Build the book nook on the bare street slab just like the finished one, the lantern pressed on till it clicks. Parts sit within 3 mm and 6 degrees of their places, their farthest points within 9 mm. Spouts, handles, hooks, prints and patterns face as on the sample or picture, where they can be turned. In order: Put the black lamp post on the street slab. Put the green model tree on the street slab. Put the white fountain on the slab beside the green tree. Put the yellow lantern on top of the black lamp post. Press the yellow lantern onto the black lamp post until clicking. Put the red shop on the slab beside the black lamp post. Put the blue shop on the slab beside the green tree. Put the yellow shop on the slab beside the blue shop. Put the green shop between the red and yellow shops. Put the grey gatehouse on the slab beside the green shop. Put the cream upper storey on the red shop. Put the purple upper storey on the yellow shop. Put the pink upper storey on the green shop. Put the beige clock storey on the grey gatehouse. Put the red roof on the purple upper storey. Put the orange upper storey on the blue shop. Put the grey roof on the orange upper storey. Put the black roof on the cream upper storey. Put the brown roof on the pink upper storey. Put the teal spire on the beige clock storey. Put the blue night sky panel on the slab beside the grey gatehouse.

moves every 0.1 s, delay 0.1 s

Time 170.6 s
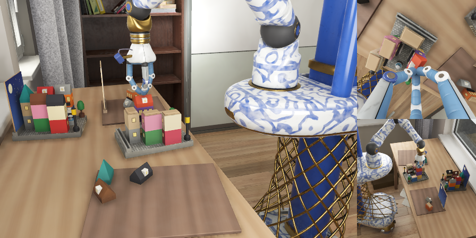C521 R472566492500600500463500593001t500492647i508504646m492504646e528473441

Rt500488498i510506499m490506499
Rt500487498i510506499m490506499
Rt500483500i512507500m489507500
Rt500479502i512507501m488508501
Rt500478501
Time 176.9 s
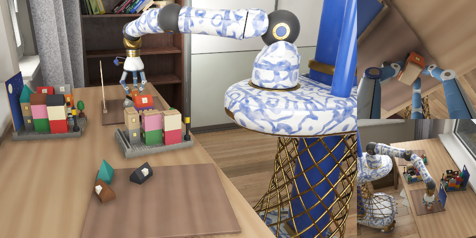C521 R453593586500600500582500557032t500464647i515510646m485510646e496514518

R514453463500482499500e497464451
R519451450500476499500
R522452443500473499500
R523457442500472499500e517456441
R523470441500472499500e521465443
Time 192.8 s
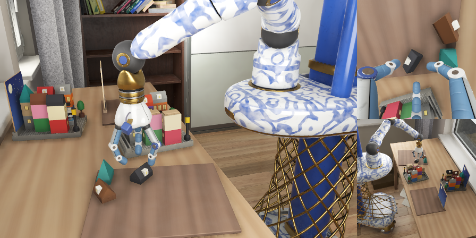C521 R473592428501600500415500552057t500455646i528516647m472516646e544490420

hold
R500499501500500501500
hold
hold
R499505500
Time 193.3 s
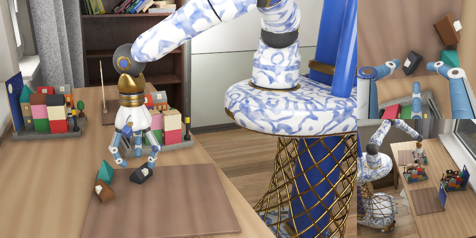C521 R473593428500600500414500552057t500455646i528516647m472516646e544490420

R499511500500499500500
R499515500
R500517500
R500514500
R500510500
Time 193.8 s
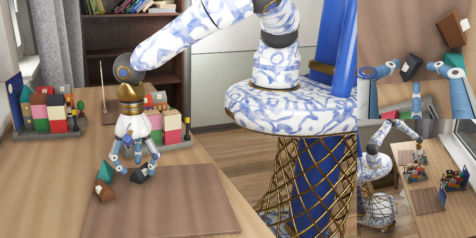C521 R472599427500600500414500551057t500455646i528516647m472516646e542494419

hold
hold
hold
Rt500512500i489494500m511494500
hold
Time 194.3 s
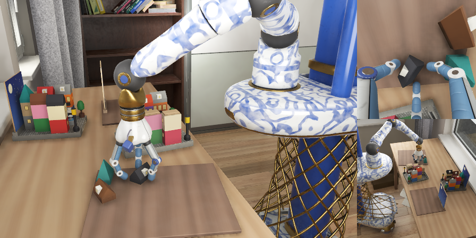C521 R472601427500600500414500551056t500455646i527516647m472516646e541495419

Rt500509500m510494500
Ri495497500
Rt500505500i495495499m506495499
Rt500507499i494493498m507494498
Rt500509498i493492497m507493498
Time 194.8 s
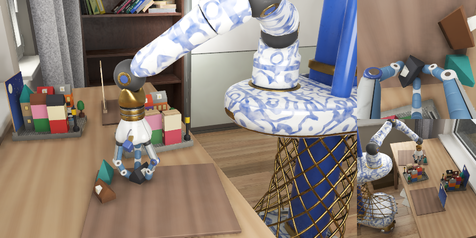C521 R472601427500600500414500551034t500464647i517511647m483511647e541495419

Rt500511497i494492497m506493497
Rt500513496i496492497m504493497
Rt500515495i498492496m502493496
hold
hold
R500495501
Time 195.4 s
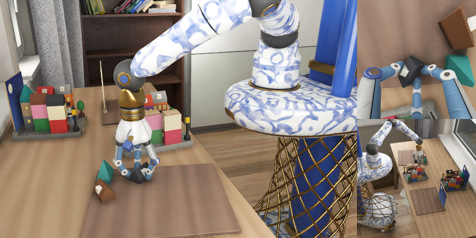C521 R472601427500600500414500551031t500464647i515510646m485510646e541495419

R500487501500499500500
R502473503500494500500e508484502
R505461508500487500500e512475505
R507455513500478500500e512466511
R509455518500471500500e511462516
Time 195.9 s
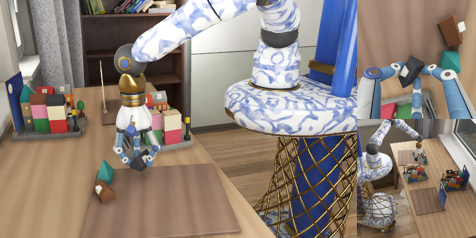C521 R473591429500600499409500542032t500465647i515510646m485510646e544488420

R510457520501467500500e512462518
R511461522501465499500e511464520
R511475522501464499500e506471520
R511489521500464499500e503477519
R511497521500464500500e500481518
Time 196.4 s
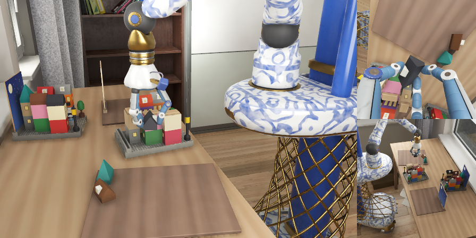C521 R479570440500600499402499483032t500465647i515510646m485510646e550468430

R511499521501464500500
R512500521501464500500
R511500521500465500500
R511500521500465499500e498484521
R512500521501464499500e499486520
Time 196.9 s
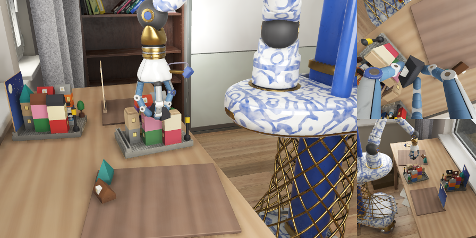C521 R485570450500600499429499429032t500465647i515510646m485510646e550457442

R512500521501465500500e499486521
R511499522500465500500e499486522
R511499522500464500500e499487523
R511500521500465500500e500489523
R510500519500469500500e500491520
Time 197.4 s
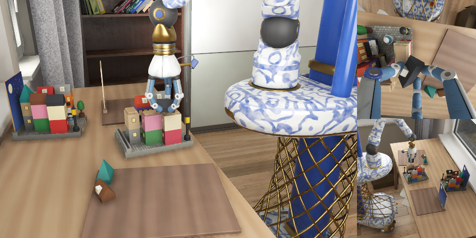C521 R491570463500600499496499400032t500465647i515510646m485510646e549450454

R509500515501474500500
R506501510501483500500
R503503505500492500500
R501503502500497499500
hold
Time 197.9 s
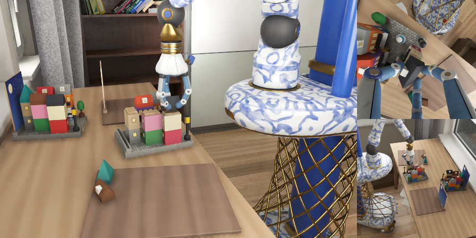C521 R495570470500600499535500406032t500465647i515510646m485510646e549446462

hold
hold
R500501500502501501500
R500503500504501501500
R500505499504501501500
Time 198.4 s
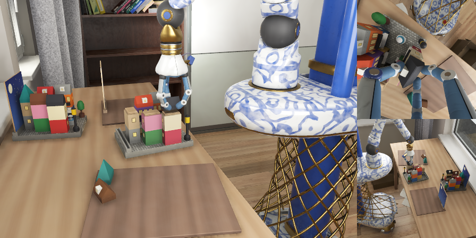C521 R495571470500600501536501407032t500465647i515510646m485510646e548447461

R500506499
R500505501
R500505501
R500505500
R500504500
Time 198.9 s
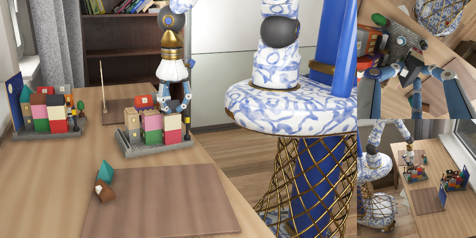C521 R495574470499600504535504406031t500465647i515510646m485510646e547449458

R500504500
R500505500
hold
Rt500502500i502500502m497499502
Rt500503500i503499503m495498503
Rt500505500i504499503m494497504
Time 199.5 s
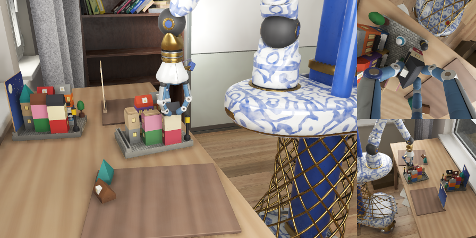C521 R495575470499600504535505406032t500464647i516510646m485511646e546449458

Rt500493500i512505501m488504501
Rt500484499i509504498m491504498
Rt500479498i508505498m492506498
Rt500492499i504504498m495505498
Rt500503500i502502499m498502499
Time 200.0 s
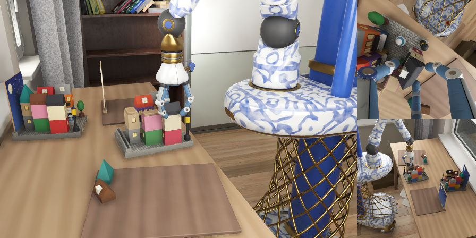C521 R495576470499600504535504406058t500449647i526515647m474515647e546449458

Rt500508501m500499500
Rt500506500i500499500
Ri500499501
Rt500502500
hold
hold
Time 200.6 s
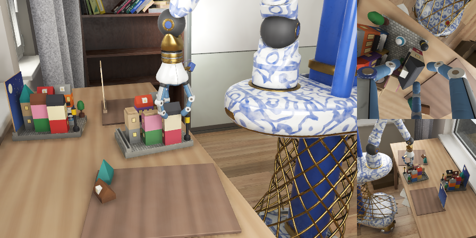C521 R495576470499600504535504406057t500455647i528516647m472516647e546449458

hold
R500494500
R500486500500501501500
R498477497500502501500
R495473492500505500500
R487481480500512499500e507503488
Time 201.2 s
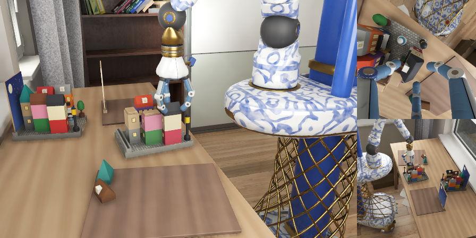C521 R495570470498600504533505406056t500455647i528516647m472516647e550447460

R478491468500519499500e497514473
R471498457499525500500e490522465
R467501451499529500500
R466504448499530500500
R466510448498530501500
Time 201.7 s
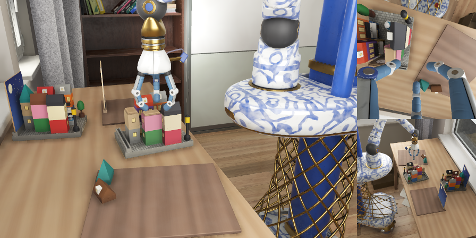C521 R483565451501600504496504400056t500455647i528516647m472516647e548455446

R466521449498530501500
R466531448498531501500e476550469
R466537449498531502500e476554473
R467539450498530502500e475556480
R469538455498527502500e474554488
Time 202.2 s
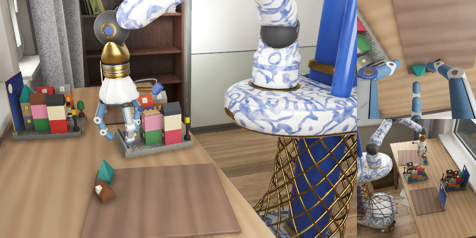C521 R464577423502600502442503418056t500455647i528516647m472516647e537480429

R473535461498523502500e477549495
R483524475498515501500e484533500
R491514487498508501500e491519500
R496506496
hold
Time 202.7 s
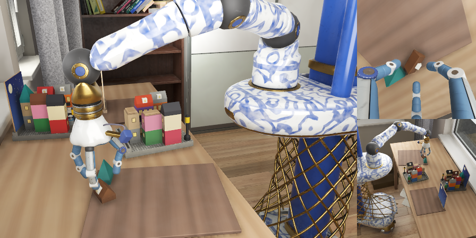C521 R453592406501600501418502443056t500455647i528516647m472516647e526502426

hold
hold
R500505500
R500511500499500501500
R500515500
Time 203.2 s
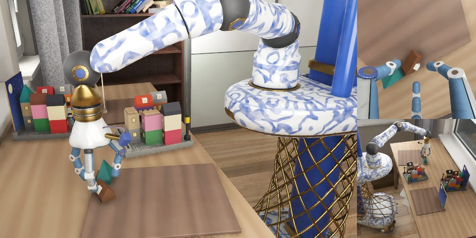C521 R452593406500600500417500444056t500455647i528516647m472516647e526503426

R500516500
R500515500
R500511500
R500505500
hold
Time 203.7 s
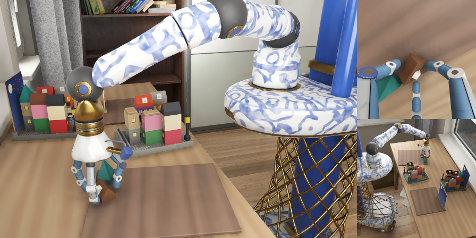C521 R452601406500600499417499444056t500455647i528516647m472516647e525507426

hold
Rt500510500i492496500m508495500
Rt500511500i489494500m511494500
hold
hold
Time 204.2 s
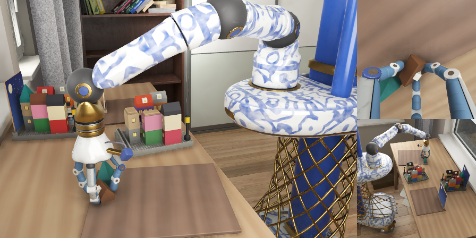C521 R452601406499600499417499444040t500464647i521512647m479512647e525507426

Rt500504500i494496499m507495499
Rt500507499i492494498m508494498
Rt500509498i492493496m508493497
Rt500511497i493492496m507492497
Rt500513496i496492496m504492497
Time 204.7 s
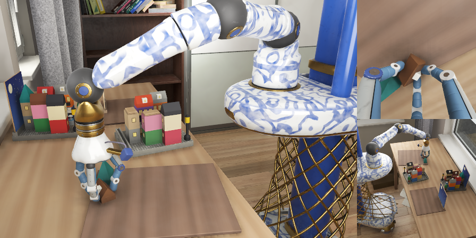C521 R452601406499600499417499444031t500464647i515510647m486510647e525507426

Rt500515495i499492496m501492496
hold
hold
R500494500
R500486501
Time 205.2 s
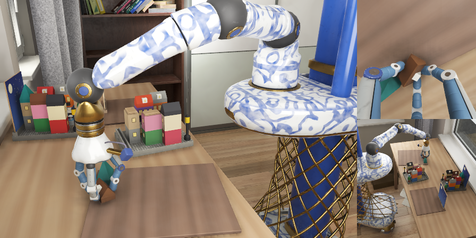C521 R452601406499600499417499444031t500465647i514510645m485510645e525507426

R501473503500502500500
R503462507500505500500
R506455517500513500500e514468500
R510454529500521499500e518465501
R514457539501528499500
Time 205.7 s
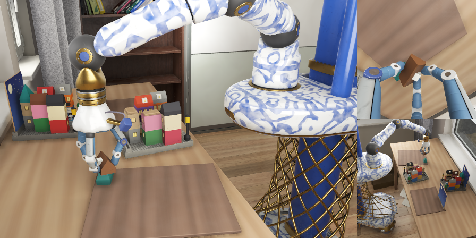C521 R454583411499600499410499456031t500465647i515510645m485510645e529495426

R516461547501534499500
R517475549501536499500
R517488550501536499500e514482503
R517496549501536499500e510490501
R517499549501537499500e507492502
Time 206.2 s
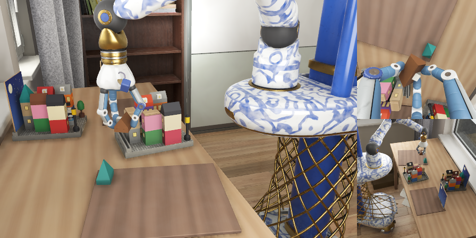C521 R463569436499600499401500517031t500465647i515510645m485510645e539478428

R517500550501537499500e504493503
R517500550501536499500e501495503
R516500549501536499500e498497503
R516500548501535499500e496499503
R514501543501531500500e494500503
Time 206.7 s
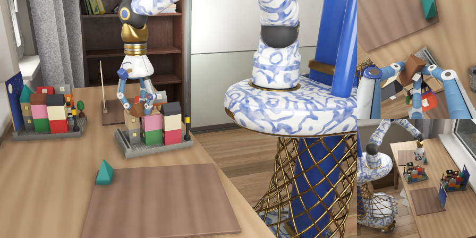C521 R473569462500600499434501575031t500465647i515510645m485510645e541474430

R512501535501526500500e494501503
R508502523501517499500e494502502
R504503512500508499500e496503501
R501502504500503500500e498502500
hold
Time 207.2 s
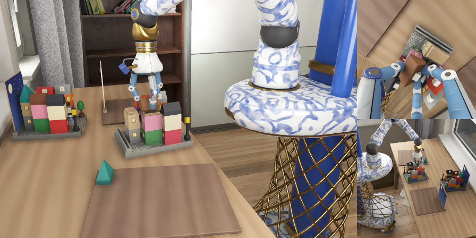C521 R478570476500600499464501593031t500465647i515510645m485510645e538474432

R500500500501500500500
hold
hold
R502502500499499499500
R503504500498498498500
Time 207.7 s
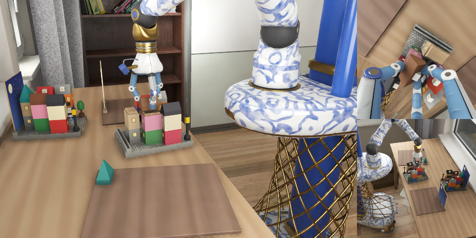C521 R478571476500600500464500593031t500465647i515510645m485510645e538475432

R503506500498498499500
R502506500498499500500
R501505500
R500505501
R500505501
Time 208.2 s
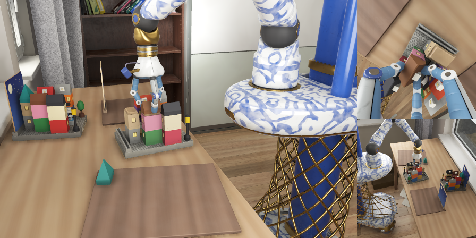C521 R479573476501600497462504592031t500465647i515510645m485510645e536475433

R500504500
R500505500500500499500
R500505500t500503500i504500504m496499503
R500504500t500504500i505499504m494499504
Rt500506500i505497504m493498504
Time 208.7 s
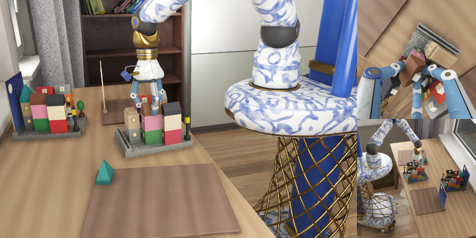C521 R479576476502600496462504592033t500464647i516511647m484511647e534476433

Rt500508499i504496502m494496502
Rt500509497i502494499m498494499
Rt500493499i506499500m495497500
Rt500483498i508500500m494498500
Rt500477498i510503501m494500501
R500500500t500486499i504504500m497503501
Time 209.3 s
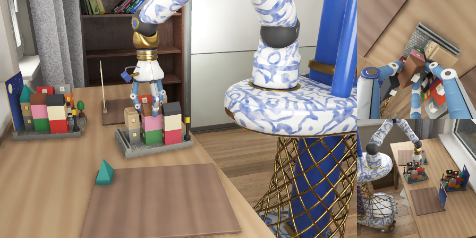C521 R479576476502600496462504592046t500457647i523510649m477510649e534476433

Rt500501501i498502500m501505501
Rt500508502i495500500m503503500
Rt500509501i497500499m502501498
Rt500506500i499500498m501500497
Ri500501498
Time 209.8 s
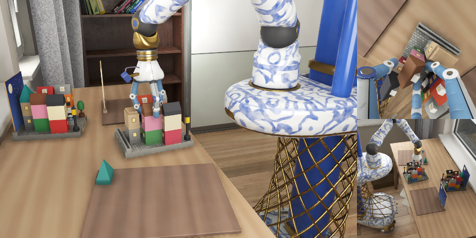C521 R479576476502600497462504592054t500450647i524513650m476514650e534476433

Ri501501498m499500498
Rt500501500
hold
hold
R500494500
R500487500
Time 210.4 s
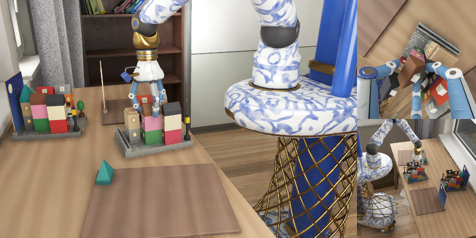C521 R479576476502600497462504592051t500455647i524514647m476514647e534476433

R499476497500498500500
R496468493500495500500e513488501
R490474482500488500500e511494498
R483486470500480500500e506500496
R476496459500473501500
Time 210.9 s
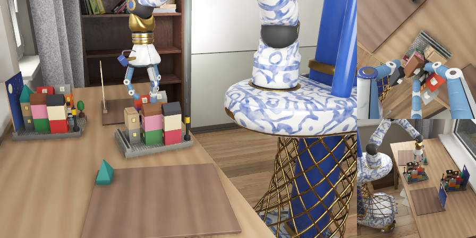C521 R476564470502600497450504586051t500455647i525514647m476514647e539471434

R473505453501469501500
R471516449500466501500
R471526448500465501500e485524492
R471533449499466502500e482531491
R472536450499467502500
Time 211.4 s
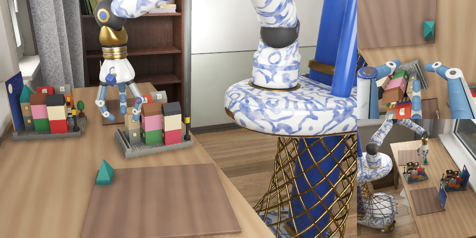C521 R460571444502600500409502542051t500455647i525514647m476514647e535479430

R474535456499470502500
R478533463499475501500
R486523476498484501500
R493513488498492501500
R497505496499497501500
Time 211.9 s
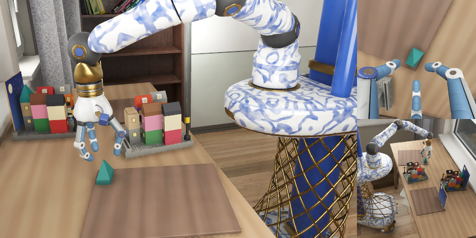C521 R449586425501600500400501500051t500455647i525514647m476514647e525495429

R499502500
hold
hold
R500505500
R500511500500499501500
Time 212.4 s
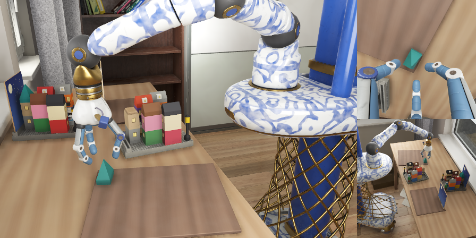C521 R449587425500600500400500498051t500455647i525514647m476514647e525496429

R500518500
R501522500
R500522500e497514498
R500519500499500500500e498513498
R500514500
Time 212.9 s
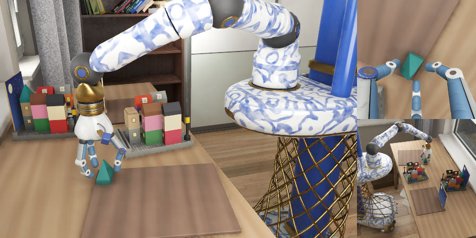C521 R449598425500600500400500497051t500455647i525514647m476514647e524501428

R500509500
R500505500
hold
hold
hold
Rt500509500i490495500m509495500
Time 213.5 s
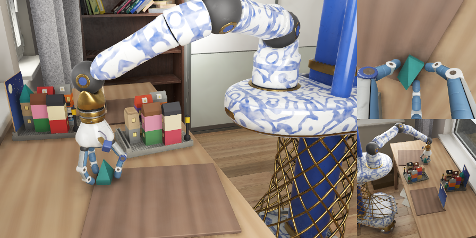C521 R449602425500600499400500497051t500455647i525514647m476514647e523504428

hold
hold
Rt500504500
Rt500505499i497497499m504497499
Rt500507498i496495499m505496499
Rt500508497i496494498m506495498
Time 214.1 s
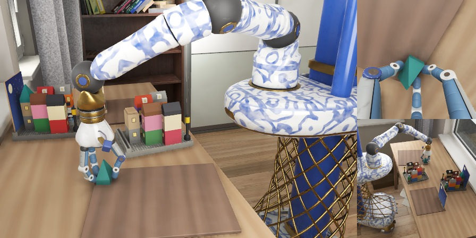C521 R449602425500600499400500497033t500463647i515510647m485510647e523504428

Rt500509497i496493498m505494498
Rt500510497i496492497m504493497
Rt500511498m502492497
hold
hold
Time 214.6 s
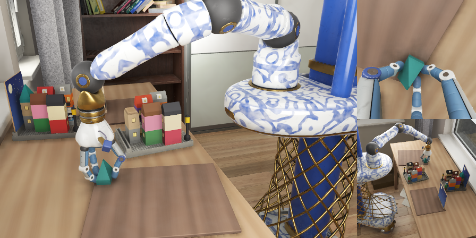C521 R449602425500600499400500497031t500463646i515509647m486509647e523504428

R500493501
R501485503
R503472511500498500500
R504460521500496500500
R507453535500493500500e510462508
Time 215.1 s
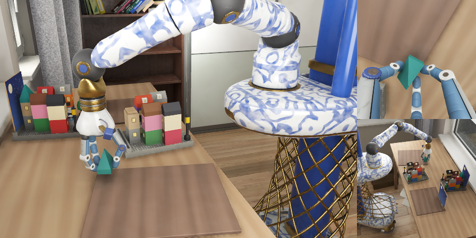C521 R449593428499600499400499495031t500463647i514509647m486508647e524499429

R510452547501491500500
R511453553501490499500
R512456557501489499500
R512468557501489499500e503470521
R512481555501490499500e499479520
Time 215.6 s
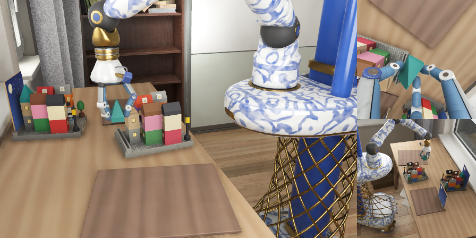C521 R455569454499600499403499478031t500463647i514509647m486508647e529476437

R510497550501491499500e494487518
R508507543501492499500e491493516
R506510528501495499500e492499510
R503510514501497500500e494502504
R501506505e497502500
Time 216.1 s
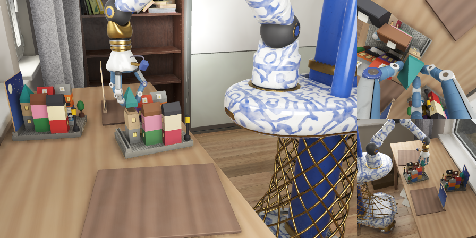C521 R460569475500600499406500465031t500463647i514509647m486508647e527469446

Re499502499
hold
R500500500
hold
R500502500499500499500
R500504499498499499500
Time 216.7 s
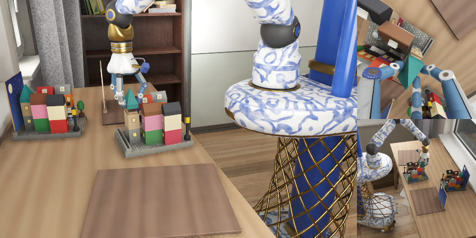C521 R460570477500600500407500464031t500463647i514509647m486508647e526470446

R500505499498499499500
R501505500
R500505500
R500505500
R500505500
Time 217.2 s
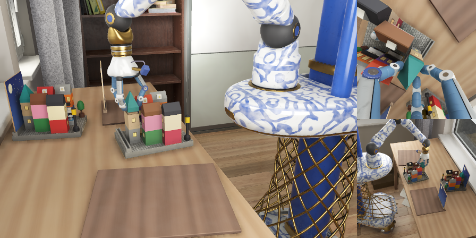C521 R460573476502600498407501463031t500463647i514509647m486508647e524471447

R500505500
R500505500
R500506500
hold
hold
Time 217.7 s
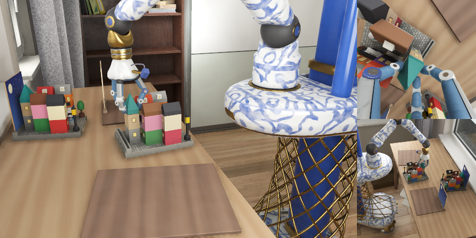C521 R460575476501600498407501463030t500463647i514508647m486508646e523472447

hold
Rt500490500i510506500m491505499
Rt500485499i508505498
Rt500482499i508505498m492505498
Rt500496500i508505500m490506500
Rt500506500i504502501m495503501
